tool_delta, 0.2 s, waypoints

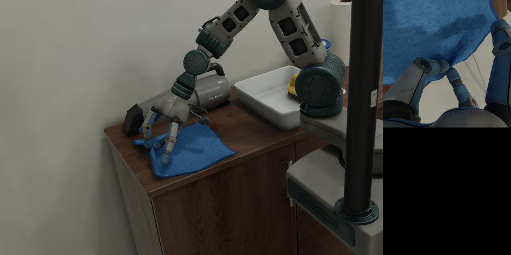R -195 647 1103, -58 78 -24, -72 -63 -30, 0, tips 0 -9 158, 97 0 156, 0 10 159, -99 0 155. Camera 694, -6 48 87, 99 13 0

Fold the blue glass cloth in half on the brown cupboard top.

R500493490480500500499t500510495i500500500m500483491r502500501
